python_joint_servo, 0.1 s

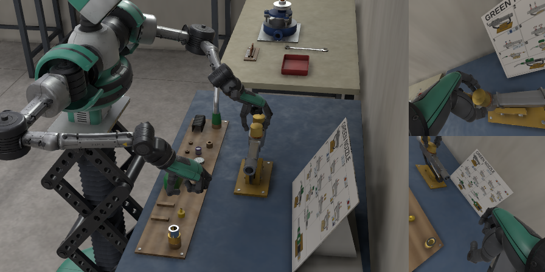R joints 94 101 -93 114 98 -53 -15, 412 -408 1045, 0 -1 -100, 90 43 0, 27, tips 16 17 107, 16 76 107, 6 44 74, -10 40 66, -21 39 60. L joints 73 28 -80 102 34 -96 94, 524 63 985, 5 -1 -100, -90 -43 -4, 47, tips 15 -15 124, 23 -78 126, 6 -77 126, -10 -40 66, -22 -39 59. Torso joints 327. Base. Camera 731 -1568 1969, -19 83 -53, 98 21 -3
right.servo_j([1.642, 1.760, -1.617, 1.993, 1.712, -0.923, -0.269])
right.gripper.move(0.027)
right.move_thumb(0.016, 0.017, 0.107)
right.move_index(0.016, 0.076, 0.107)
right.move_middle(0.006, 0.044, 0.074)
right.move_ring(-0.010, 0.040, 0.066)
right.move_little(-0.021, 0.039, 0.060)
left.servo_j([1.280, 0.495, -1.401, 1.772, 0.592, -1.670, 1.637])
left.gripper.move(0.047)
left.move_thumb(0.015, -0.015, 0.124)
left.move_index(0.023, -0.078, 0.126)
left.move_middle(0.006, -0.077, 0.126)
left.move_ring(-0.010, -0.040, 0.066)
left.move_little(-0.022, -0.039, 0.059)
torso.move(0.327)
base.move(0.000, 0.000, 0.000)

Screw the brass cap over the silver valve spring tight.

right.move_thumb(0.016, 0.018, 0.107)
right.move_ring(-0.010, 0.041, 0.066)
left.servo_j([1.280, 0.495, -1.401, 1.771, 0.594, -1.671, 1.635])
left.gripper.move(0.040)
left.move_thumb(0.015, -0.021, 0.124)
left.move_index(0.023, -0.073, 0.126)
left.move_middle(0.006, -0.071, 0.126)
left.move_little(-0.022, -0.039, 0.060)
